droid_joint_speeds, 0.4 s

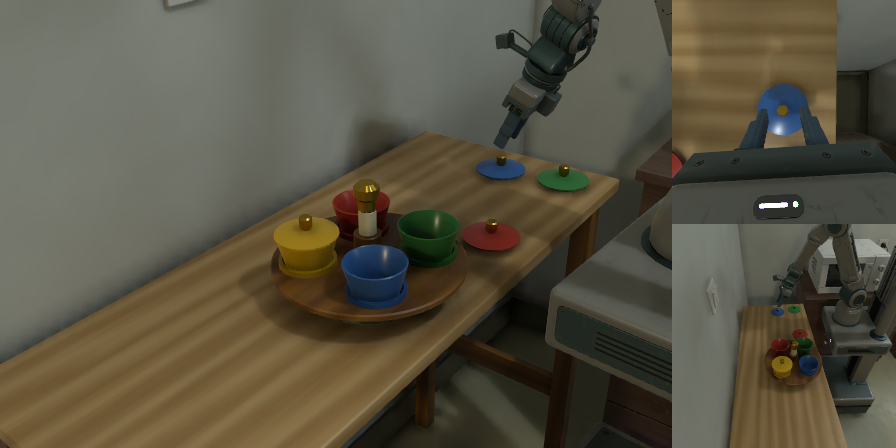R joints -16 20 -45 137 77 27 77, 455 -127 73, 40 5 -91, 14 -99 1, 40. Torso joints 440. Camera -190 932 574, 63 -61 -48, -71 -70 -5

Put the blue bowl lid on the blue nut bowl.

[0.09, 0.11, 0.10, 0.01, 0.24, 0.02, -0.22, 0.63, 0.000]
